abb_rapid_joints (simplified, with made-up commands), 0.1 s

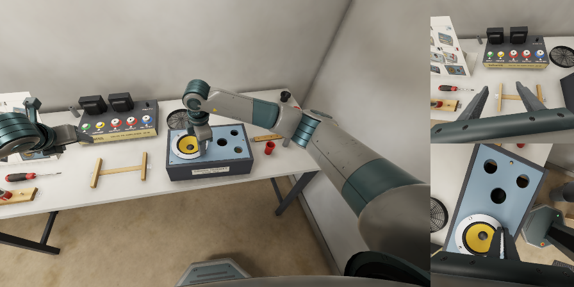R joints 62 15 -72 97 -116 102 151, 565 -5 132, 0 0 -100, -97 -24 0, 8. L joints 59 72 -70 127 -137 75 72, 585 425 211, 56 14 -82, 24 -97 0, 78. Torso joints 805. Base. Camera 130 -7 724, 61 -7 -79, -11 -99 0
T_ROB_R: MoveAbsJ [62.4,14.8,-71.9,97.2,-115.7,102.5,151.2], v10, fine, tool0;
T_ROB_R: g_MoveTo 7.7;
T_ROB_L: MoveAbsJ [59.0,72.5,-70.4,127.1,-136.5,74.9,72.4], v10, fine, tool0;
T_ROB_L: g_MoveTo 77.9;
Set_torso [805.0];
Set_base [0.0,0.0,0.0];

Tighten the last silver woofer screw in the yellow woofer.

T_ROB_R: MoveAbsJ [62.4,14.8,-72.0,96.9,-115.8,102.4,150.9], v20, fine, tool0;
T_ROB_R: g_MoveTo 22.7;
T_ROB_L: MoveAbsJ [59.1,72.5,-70.4,127.0,-136.5,74.9,72.3], v10, fine, tool0;
Set_base [-0.2,0.1,0.0];
